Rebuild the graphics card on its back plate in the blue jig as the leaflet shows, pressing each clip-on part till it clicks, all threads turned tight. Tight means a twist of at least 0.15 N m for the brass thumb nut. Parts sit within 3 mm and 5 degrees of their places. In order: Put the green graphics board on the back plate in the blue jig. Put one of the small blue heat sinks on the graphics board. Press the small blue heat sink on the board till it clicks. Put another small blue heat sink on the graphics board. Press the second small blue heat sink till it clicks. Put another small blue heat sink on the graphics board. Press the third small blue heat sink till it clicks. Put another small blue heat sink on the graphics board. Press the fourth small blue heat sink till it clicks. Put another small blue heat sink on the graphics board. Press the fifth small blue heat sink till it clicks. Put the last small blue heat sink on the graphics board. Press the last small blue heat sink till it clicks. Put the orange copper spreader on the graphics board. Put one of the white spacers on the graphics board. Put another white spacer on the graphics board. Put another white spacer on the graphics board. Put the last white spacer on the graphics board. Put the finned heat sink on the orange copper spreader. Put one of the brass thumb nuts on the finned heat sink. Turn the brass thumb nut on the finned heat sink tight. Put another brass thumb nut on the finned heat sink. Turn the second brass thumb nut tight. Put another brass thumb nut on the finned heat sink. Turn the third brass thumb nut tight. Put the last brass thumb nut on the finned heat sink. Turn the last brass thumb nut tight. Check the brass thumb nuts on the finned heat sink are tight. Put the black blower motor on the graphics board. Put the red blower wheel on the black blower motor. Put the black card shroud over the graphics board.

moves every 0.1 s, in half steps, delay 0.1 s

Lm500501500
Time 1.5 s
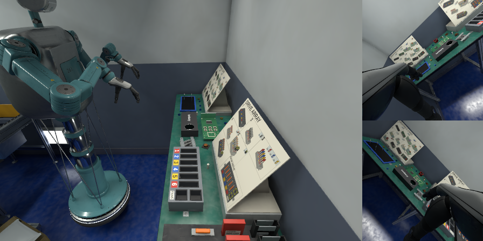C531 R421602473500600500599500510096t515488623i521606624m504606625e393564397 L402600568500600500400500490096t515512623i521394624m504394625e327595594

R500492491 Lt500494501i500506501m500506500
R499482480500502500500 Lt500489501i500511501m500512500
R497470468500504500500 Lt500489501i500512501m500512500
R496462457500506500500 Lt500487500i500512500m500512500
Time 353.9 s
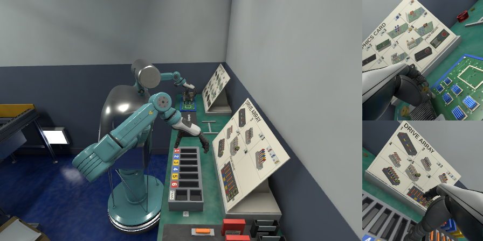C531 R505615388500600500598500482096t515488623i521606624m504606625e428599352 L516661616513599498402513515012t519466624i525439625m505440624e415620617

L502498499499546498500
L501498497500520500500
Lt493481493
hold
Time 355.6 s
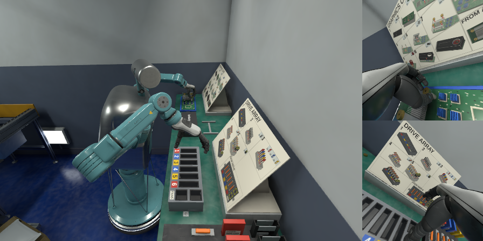C531 R505615388500600500598500482096t515488623i521606624m504606625e428599352 L516659615510599509428513432022t519471624i524434625m505435625e422617617

Lt497501500
L499500503m500499500
hold
Lt499497500i500503500m500502500
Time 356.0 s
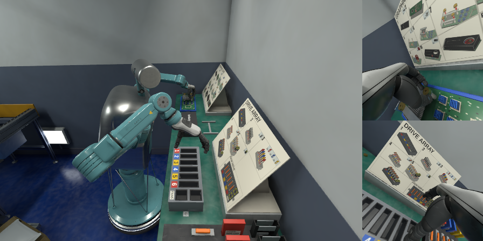C531 R505615388500600500598500482096t515488623i521606624m504606625e428599352 L516659615509599511437514423024t516473624i524434625m506434625e427615617

L500504500t500495500i500505500m500505500
L500508500t500495500i500505500
L500508500500508500500t500495500i500506500m500505500
L500504500500516500500t500499500i500501500m501500500
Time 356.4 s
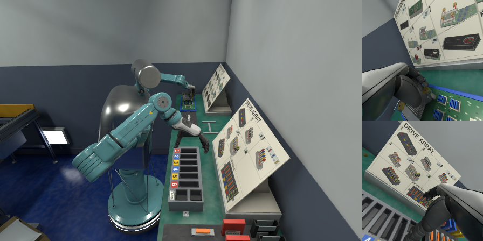C531 R505615388500600500598500482096t515488623i521606624m504606625e428599352 L517660615509599511436514425016t515469625i524438626m506438625e427616617

L498502501500536500500t501492498i499504499m500503499
L498504501500556500500t501484495i498507497m500507497
L498502501500566500500t501478492i498511496m499511495
L498502501500568500500
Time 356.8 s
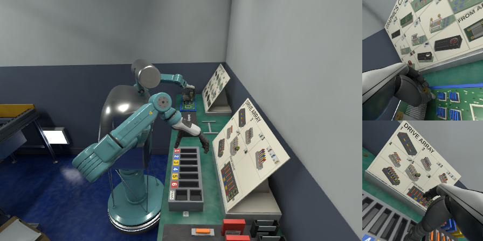C531 R505615388500600500598500482096t515488623i521606624m504606625e428599352 L516660615511599507414513451013t518467624i524439625m506438625e418618617

L499502503500570500500t498479492i498511496m500512495
L499502503499570498500t497480493
L499500503499570498500t496481493
L499500503500570500500
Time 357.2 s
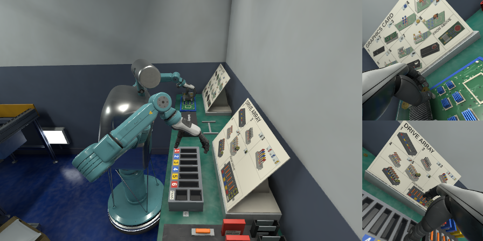C531 R505615388500600500598500482096t515488623i521606624m504606625e428599352 L516661615514599500401514498011t521466624i524440625m506439625e414619617

L499500503500570500500t493481492
L499500503500566500500
L501500502502546499500t491482493
Li499506498
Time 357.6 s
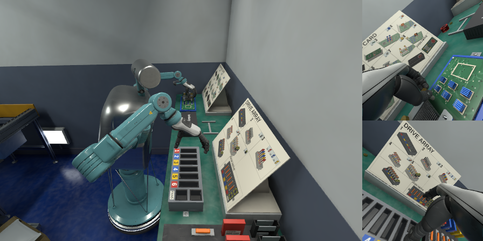C531 R505615388500600500598500482096t515488623i521606624m504606625e428599352 L516661615512599494408514537008t522464623i523444624m507439625e418618617

Lt490484493m499512494
L501498506500500500500
Lt489484493i500505498
hold
